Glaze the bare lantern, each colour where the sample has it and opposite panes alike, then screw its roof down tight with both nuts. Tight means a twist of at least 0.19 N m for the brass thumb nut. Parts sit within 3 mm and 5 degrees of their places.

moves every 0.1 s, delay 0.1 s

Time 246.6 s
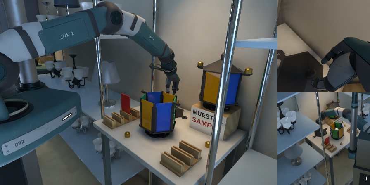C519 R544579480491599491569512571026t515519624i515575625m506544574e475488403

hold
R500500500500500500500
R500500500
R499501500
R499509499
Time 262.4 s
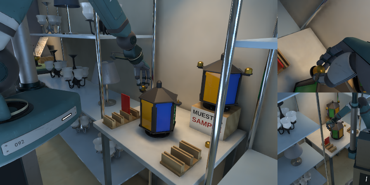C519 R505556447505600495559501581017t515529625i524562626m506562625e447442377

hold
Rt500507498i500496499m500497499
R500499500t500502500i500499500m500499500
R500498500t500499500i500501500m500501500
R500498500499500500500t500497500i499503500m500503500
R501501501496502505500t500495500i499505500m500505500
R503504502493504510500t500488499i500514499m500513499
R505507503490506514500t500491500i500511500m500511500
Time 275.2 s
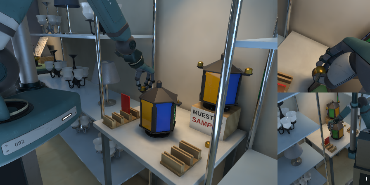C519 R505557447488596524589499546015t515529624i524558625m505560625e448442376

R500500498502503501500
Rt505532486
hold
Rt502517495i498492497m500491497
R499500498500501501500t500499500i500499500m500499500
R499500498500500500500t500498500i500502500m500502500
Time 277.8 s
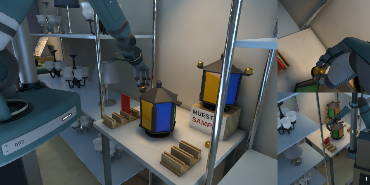C519 R505557448503600498562500578015t513529624i524557625m507561626e447442377

R503500496514526513500m497479490
R502500495515526511500t509533486
R502500494516525510500i497486494m494478489
R501500495513519507500
R501500496507509503500t511533486
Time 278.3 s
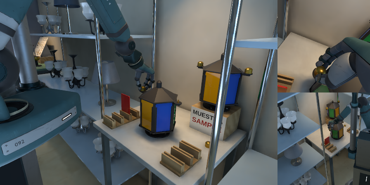C519 R505557447488595527590500543014t511531623i525557625m504561626e448442376

R501500497502503501500
Rt514532486
hold
Rt508517495i497493497m504487494
R502501496500502501500t499500500i499500500m500499500
R502501497500501501500t500498500i500502500m499502500
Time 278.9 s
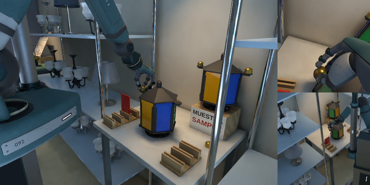C519 R505557447488594532592499539014t509531623i525556625m501562626e447442375

R502501498498499500500t500496500i500503500m498504500
R502500499493492497500t502492500i501511499m500510499
R501499501485480492500t505492501i501513500m501510500
R499499503481472488500t505496501i499511500m504508499
R497499504482469486500t504500501i498504501m505501500
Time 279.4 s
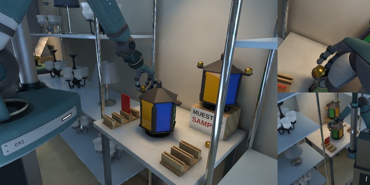C519 R505557447489597520586499551031t510523623i526567625m500571626e448442376

R496499504484467483500t503507501i498496501m505495500
R496500503486467481500i499496500m503496500
R496500502488469481500t501506500i500494500m501495500
R495501501491472481500t500506500i500494500m500494500
R496501501494479484500t500501500
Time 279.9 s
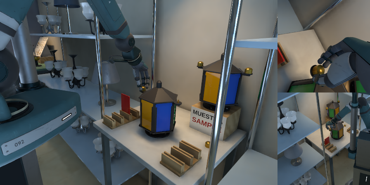C519 R505557447519598492543500590026t515527625i524568625m507569625e446442377

R498500501497489491500i500494500m500494500
R499500501t500500499i500494500m500494500
R499500500500500501500i500493499m500494499
R501500499502507505500t500505499i500497499m500499499
R502500499504515512500t501518495i498493497m500494497
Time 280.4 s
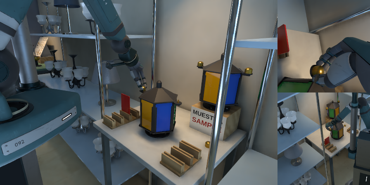C519 R505557448535593492524500597020t515526625i524560626m506560626e445442377

R503499499506522517500t503531490i497487495m499488494
R504499499508525517500t505538483i496482492m499483491
R504499498510526516500t507537484
R504499497511526514500t509537484i497482493m498482492
R503499496512526513500t511536484m497482491
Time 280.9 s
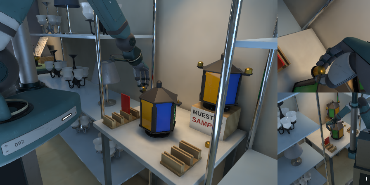C519 R505558448506600496559500581015t510529624i523559625m508561625e447442377

R503500496514526513500t512536484i497484493m497481491
R503500495515526511500
R502501494516525510500
R502500495513519507500
R502500496507509504500t515534485i497484493
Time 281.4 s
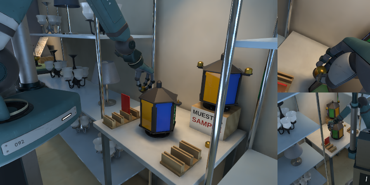C519 R505557447488596524589499546013t509532623i523557625m503562625e447442376

hold
R501501497500501501500
Rt517535484i497483492
Rt509518495i498491497m501490496
R501501497501502501500t499500500i499500500m499500500
R501501498500501501500t499498500i499502500m499502500
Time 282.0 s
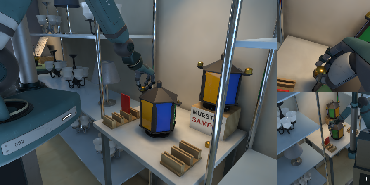C519 R505557447488594531592499539014t508531624i524558626m504562625e447442375

R501501498498499500500t500496500i500504500m499504500
R501500500493491496500t503491500i500511499m500510500
R500499502486480492500t506492500i500512499m502508500
R498499504481472488500t505496500i499509499m503504500
R497499504481468485500t504500500i500502500m503500500
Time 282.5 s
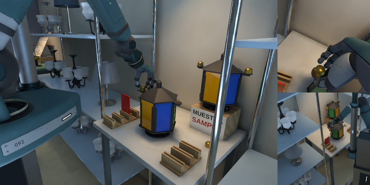C519 R505557447491598516583499555034t512522624i524570625m504571625e448442376

R497499503484467483500t503506501i500497501m502495500
R496500503486468482500t502505501
R495500502488469481500i500495500m500495500
R495501501491472480500t500505500i500494500m500495500
R496501500494479484500t500505500i500494500m500495500
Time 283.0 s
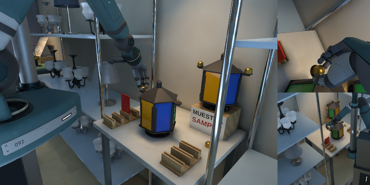C519 R505557447523597491538500593025t515527625i524567626m506565625e446442377

R498500500497489491500t500500499i500494500m500495500
Rt500499500i500494500m500499500
R500500500500500501500t500508498i499496499m500497499
R500500500502507506500t502523493i498491496m500492495
R502499500504516512500t503529490i498489495m499488494
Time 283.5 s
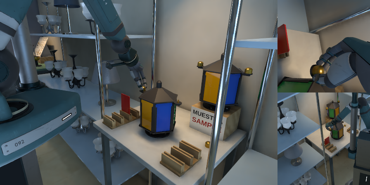C519 R504557447534594491525500597018t515528624i524562626m506562625e445442377

R504499500506522516500
R504498499508525517500t505529489i498487496m499487495
R504498499510526516500t507532487i497486495m500486494
R504499498511526514500t509535485i496484494m500484493
R503499497512526513500t511535484
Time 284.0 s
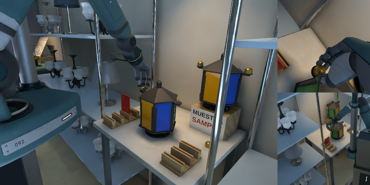C519 R505558447503600498562500578014t509531624i524559625m506561625e447442377

R503499496514526512500t513535484i497486494m499484492
R503500495515526511500t516534484m498483492
R502500495516525510500
R502500496513519508500t519533485m498481491
R502500498507510504500i496484493
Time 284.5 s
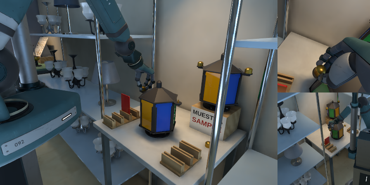C519 R505557447488596527590499543012t505535622i524560625m505563625e447442375

hold
Rt522531486
hold
R501499500t512516495i498491497m500490496
R500499499500500500500t499500500i500499500m500499500
R500498499t500498500i500502500m500502500
R500498499t500496500i500504500m500504500
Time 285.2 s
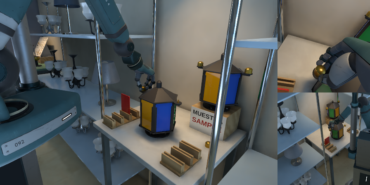C519 R505557447487594530592500539015t504533622i524561626m505563625e447441375

R500498499t504489500i500510499m500510499
R500498500t509486501i500512499m501512499
R500493500t508491502i499509500m501506500
R500483500t506497501i499503500
R500470499t503500501
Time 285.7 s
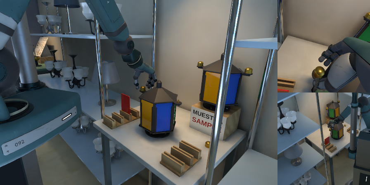C519 R505555447487594531592500539040t512520624i524574625m506575625e446441374

R499459499i500499500m500499500
R505454496499500500500t502500500
R516456489497502500500t501500500
R530472480495503500500
R541496471494504500500
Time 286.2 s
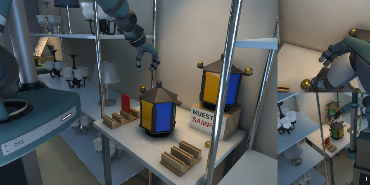C519 R509533443488595529593500537039t515520624i524574625m506574625e438435364

R548513467493505500500
R550518465493505500500
R550518464493504501500
R551518463493504501500
R551518463493503501500
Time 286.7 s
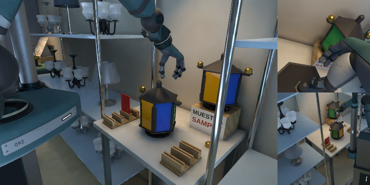C519 R534540426489598517596506529039t515520624i524574625m506574625e449439365

R551519463493503501500
R551519463494503502500
R550519463494502502500
R546524466494501502500
R540534470495501502500
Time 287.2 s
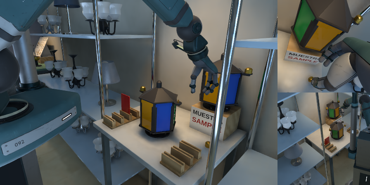C519 R560550407485599506596513523039t515520624i524574625m506574625e468449366

R529546479
R514557489
R504560496
R500557498500500499500
R500548499
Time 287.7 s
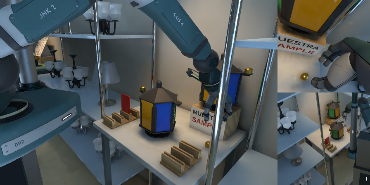C519 R570577400483599502596516522039t515520624i524574625m506574625e484465367

R500535500
R499521500
R499509500
hold
hold
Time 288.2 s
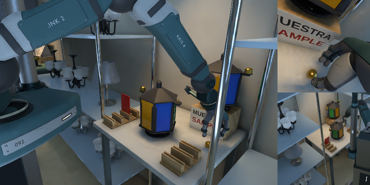C519 R570590400484599502596516522039t515520624i524574625m506574625e490474368

R499509500
R498519500
R498523500
R500520500500500500500t500504500i500495500m500496500
R500512500
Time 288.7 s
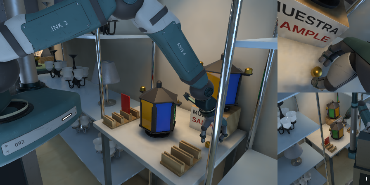C519 R569598400484599502596516522039t515520624i524573625m506573625e491478369

Rt500504500i500495500m500496500
Rt500504500i500495500m500496500
Ri500495500m500496500
Rt500503500i500495500m500496500
Rt500503500i500495500m500496500
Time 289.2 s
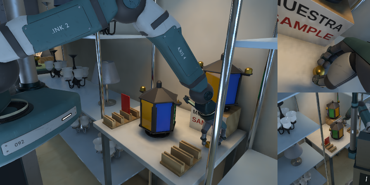C519 R569599400484599502596516522025t515526624i524565625m506567625e492480369

Rt500504500i500495500m500496500
Rt500504500i500495500m500496500
Rt500499500i500499500m500495500
Rt500503499i500498499m500499499
Rt501508498i499497499m500499499
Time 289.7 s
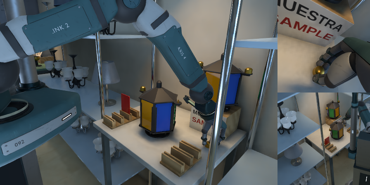C519 R570599400484599502596516522020t515527625i524560626m506562626e492480369

hold
Rt501507499
Rt500506499m500498499
hold
Ri500496499
R500499500
R500490500m500497499
